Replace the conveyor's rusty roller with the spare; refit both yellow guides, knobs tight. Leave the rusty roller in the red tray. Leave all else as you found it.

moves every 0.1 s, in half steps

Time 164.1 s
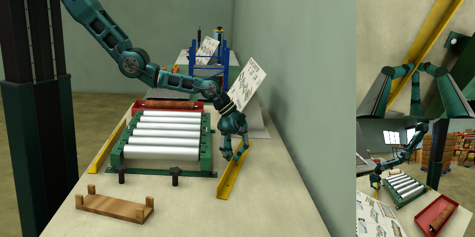C518 R547628536506600498406506533008t500487653i510506653m489506652e465552552

Rt500499500i495497500m504498500
Rt500499499i500500499m504497500
Rm505497500
Rm505497500
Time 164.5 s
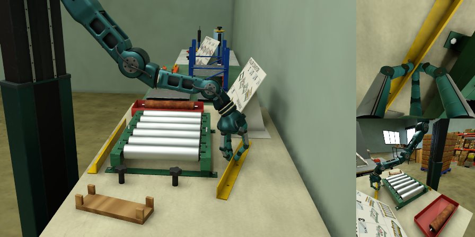C518 R547628537506600498406506533006t500486653i509505652m493504653e465552552

Rt500513494i484491491m514492490
Rt500524486i471483478m526485477
Rt500531479i464479466m534481464
R500494500i466480467m533481466
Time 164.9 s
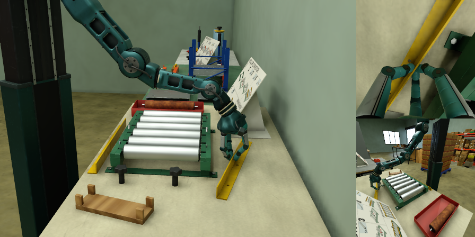C518 R547628536506600498406506533000t500489652i505503651m495503652e465552552

R500486500
R500474500
R500462500
R500456500
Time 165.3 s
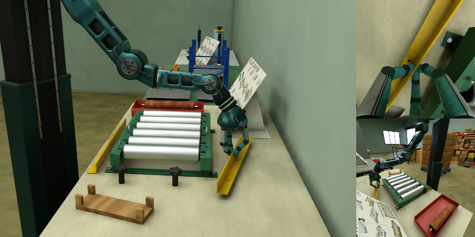C518 R547624536506600498406506533000t500489651i505503651m495503651e463553552

R502460501
R500472500
hold
hold
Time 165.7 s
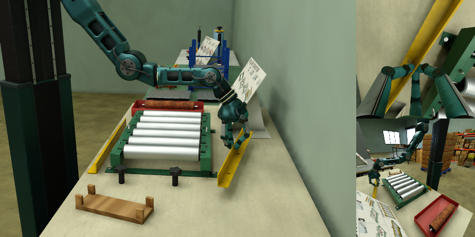C518 R547618536506600499406506533000t500489651i505503651m495503651e462554552

hold
hold
R500492500
R500480500e500482500
R500464500e500464500
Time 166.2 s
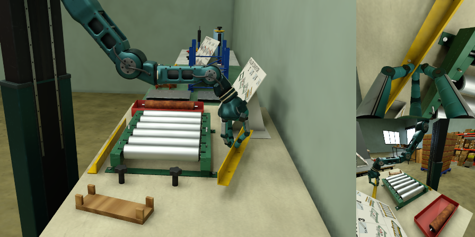C518 R547615536506600499406506533000t500489651i505503651m495503651e462553552

R500450500e500454500
R498444499e499456502
R498446499e499458502
R500454500e499458502
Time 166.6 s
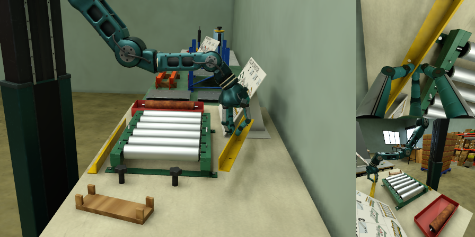C518 R547604536506600498406506533000t500489651i505503651m495503651e462543552

R500464500e502458501
R500478500e502466501
hold
hold
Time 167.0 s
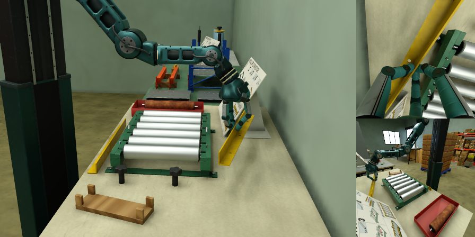C518 R547601536506600498406506533000t500489651i505503651m495503651e462537552

hold
hold
R485488499498502499500
R469480498498506499500
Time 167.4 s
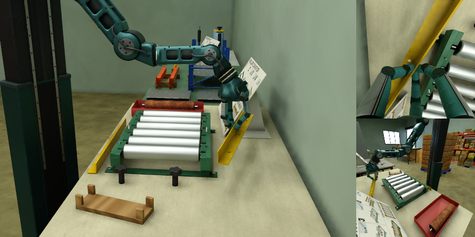C518 R546600536506600498406506534000t500489651i505503651m495503651e461538552

R448470499498510499500
R429466499498510499500
R413476507500502500500
R406492517501494503500m532481467
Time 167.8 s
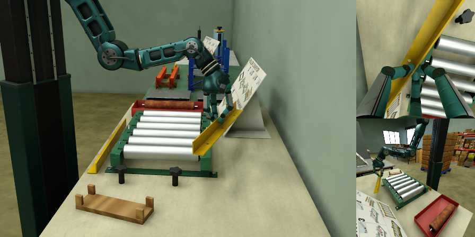C518 R530595537506600497407507537000t500489651i505503651m495503651e448546554

R408504534503490503500
R419510551503486503500
R442512571501482503500
R469512586500476500500
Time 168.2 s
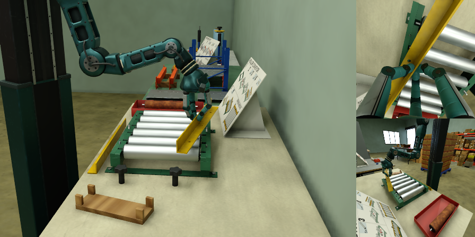C518 R515597549505600499404505527000t500489651i505503651m495503651e431553558

R503508592500474500500
R528506586500476500500
R537506572500480500500
R533508553501484498500
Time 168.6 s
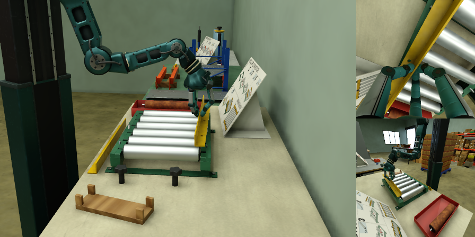C518 R520599566505600499401506510000t500489651i505503651m495503651e434552562

R520514528501490498500
R507518511
R501514503
R500506500
